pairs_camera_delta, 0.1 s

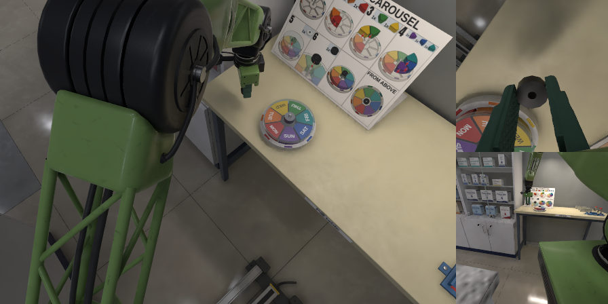R 54 -180 902, 4 45 89, -13 -88 45, 30. Base. Camera 1596, -3 -44 -90

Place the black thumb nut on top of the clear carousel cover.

position x=+47 y=+22 z=-30 rotation rx=-0.8 ry=-6.8 rz=-13.6 grip=-30 | base forward=+0 left=+0 turn_left=+0.0
